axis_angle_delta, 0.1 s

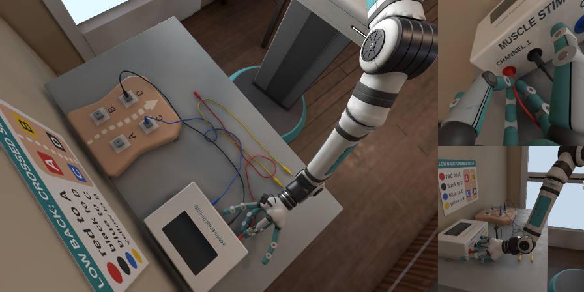R 760 272 42, 93 -18 -33, -32 7 -94, 4, tips 0 -4 142, 90 -29 145, 8 11 146, -7 9 146, -90 -29 145. Base. Camera 828 104 804, -29 -10 -95, -64 76 11

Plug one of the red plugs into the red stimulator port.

position: 0.3 -0.1 0.1; rotation: 0.41 -0.79 -0.46 0.1; gripper: 0.0; thumb: 0.0 -0.1 0.1; index: -0.1 0.1 0.1; middle: -0.3 -0.5 -0.3; ring: 0.3 -0.5 -0.3; little: 0.0 0.0 0.0
base: 0.0 0.0 0.0
